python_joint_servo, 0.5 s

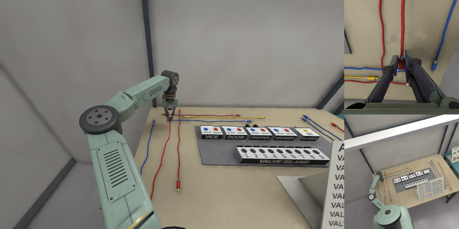R joints -43 107 89 77 75 93 142, 827 32 85, 5 0 -100, -5 100 0, 13. Torso joints 618. Base. Camera 244 3 516, 82 2 -57, 3 -100 0
arm.servo_j([-0.749, 1.864, 1.553, 1.343, 1.318, 1.616, 2.482])
arm.gripper.move(0.013)
torso.move(0.618)
base.move(0.000, 0.000, 0.000)

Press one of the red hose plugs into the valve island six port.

arm.servo_j([-0.584, 1.874, 1.527, 1.349, 1.059, 1.830, 2.181])
arm.gripper.move(0.000)
